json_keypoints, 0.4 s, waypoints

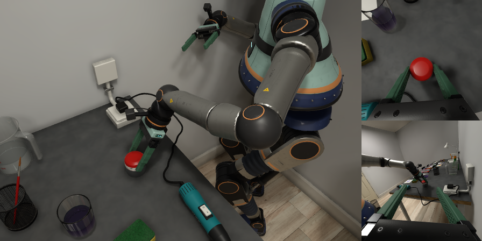R 337 -10 213, 29 96 -7, 90 -29 -34, 80. L 452 405 50, 41 29 -87, 57 -82 0, 60. Camera 220 931 721, 13 -72 -68, -98 -18 0
{"right": {"points": [302.5, -124.6, 221.6, 292.0, 4.7, 230.1, 381.6, -24.4, 196.5]}, "left": {"points": [403.0, 370.5, 154.6, 474.8, 371.8, 50.4, 428.8, 437.7, 50.5]}}

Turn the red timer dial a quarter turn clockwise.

{"right": {"points": [303.0, -124.0, 221.0, 292.5, 5.3, 229.4, 382.0, -24.0, 195.7]}, "left": {"points": [393.7, 387.4, 147.1, 460.7, 370.9, 42.8, 439.0, 437.9, 42.1]}}
